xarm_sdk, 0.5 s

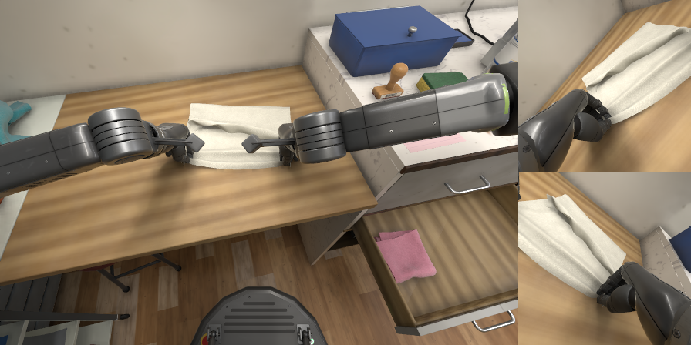R 478 -65 816, 1 0 -100, 100 9 1, 0, tips 15 40 125, 22 51 126, 4 48 125, -12 47 122, -28 49 110. L 477 182 816, 0 0 -100, -100 8 0, 0, tips 18 -47 121, 21 -58 126, 4 -49 123, -12 -50 122, -27 -51 109. Base. Head 0 48. Camera 144 1 1262, 55 0 -84, 0 -100 0
right.set_servo_cartesian([477.7, -65.3, 815.7, 179.3, 0.1, 95.2])
right.set_gripper_position(0)
right.move_thumb(14.9, 39.6, 125.1)
right.move_index(21.6, 50.6, 125.8)
right.move_middle(3.9, 48.3, 125.1)
right.move_ring(-12.2, 47.1, 121.8)
right.move_little(-28.0, 49.0, 109.6)
left.set_servo_cartesian([476.8, 181.5, 815.6, -179.7, -0.2, -94.8])
left.set_gripper_position(0)
left.move_thumb(17.6, -46.9, 121.1)
left.move_index(21.3, -57.8, 125.7)
left.move_middle(3.7, -48.7, 122.6)
left.move_ring(-12.3, -49.6, 121.7)
left.move_little(-27.1, -51.2, 109.2)
base.move(0.0, 0.0, 0.0)
head.move(0.0, 48.0)

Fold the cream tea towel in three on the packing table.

right.set_servo_cartesian([469.0, -68.1, 838.1, 182.8, -0.2, 95.1])
right.move_thumb(22.2, 86.1, 96.1)
right.move_index(18.1, 23.4, 111.6)
right.move_middle(5.7, 36.9, 118.4)
right.move_ring(-12.2, 47.2, 121.9)
right.move_little(-27.9, 49.0, 109.6)
left.set_servo_cartesian([480.1, 183.2, 842.4, -183.3, -0.1, -94.8])
left.move_thumb(21.5, -80.3, 99.2)
left.move_index(19.2, -30.5, 112.5)
left.move_middle(4.6, -42.4, 119.1)
left.move_ring(-12.3, -49.1, 121.7)
left.move_little(-27.0, -51.2, 109.2)
base.move(-0.2, -0.1, 0.0)
